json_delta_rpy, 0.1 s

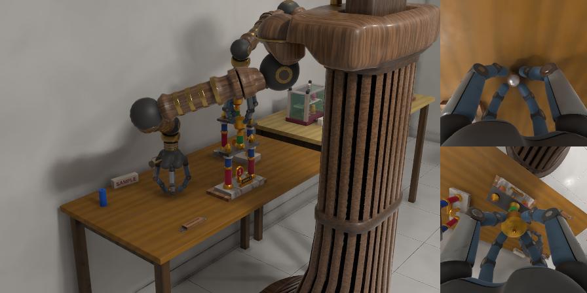R 442 1 1040, 0 0 -100, 26 97 0, 49, tips 0 -34 178, 35 0 178, 0 35 178, -34 1 178. L 617 232 750, 0 0 -100, 70 71 0, 40, tips 0 30 179, 29 0 178, 0 -30 178, -30 0 179. Base. Camera -878 1619 1713, 62 -70 -36, -75 -66 -1

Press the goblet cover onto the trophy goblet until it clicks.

{"right": {"position": {"x": -0.1, "y": -0.1, "z": 1.3}, "grip": 0.18}}
